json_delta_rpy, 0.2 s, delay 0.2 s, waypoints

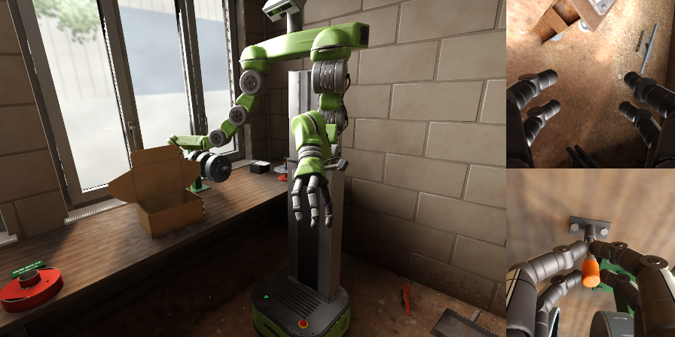R 251 -681 129, -18 -5 -98, 23 -97 1, 1, tips 18 -10 143, 18 7 142, -18 16 146, -18 -16 146. L 498 425 353, 49 44 -75, 80 11 59, 68, tips 18 42 146, 18 -42 147, -18 -42 147, -18 41 146. Base. Camera 969 747 654, -64 -71 -29, -73 68 -5

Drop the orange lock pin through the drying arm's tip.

{"right": {"position": {"x": 0.0, "y": 0.0, "z": 70.0}, "rotation": {"roll": 0.3, "pitch": 0.8, "yaw": 0.0}, "thumb": {"thumb_x": 0.0, "thumb_y": 0.2, "thumb_z": -0.1}, "index": {"index_x": 0.0, "index_y": -0.3, "index_z": -0.1}, "middle": {"middle_x": 0.0, "middle_y": -10.7, "middle_z": -4.1}, "ring": {"ring_x": 0.0, "ring_y": 10.9, "ring_z": -3.9}}, "left": {"position": {"x": -0.2, "y": 0.4, "z": 0.2}, "rotation": {"roll": -0.2, "pitch": 0.0, "yaw": 0.0}, "grip": 0.53, "thumb": {"thumb_x": -0.1, "thumb_y": -0.2, "thumb_z": -0.2}, "index": {"index_x": 0.0, "index_y": 0.7, "index_z": 0.0}, "ring": {"ring_x": 0.0, "ring_y": -0.4, "ring_z": 0.0}}, "base": {"forward": -0.6, "left": 0.3, "turn_left": 0.0}}
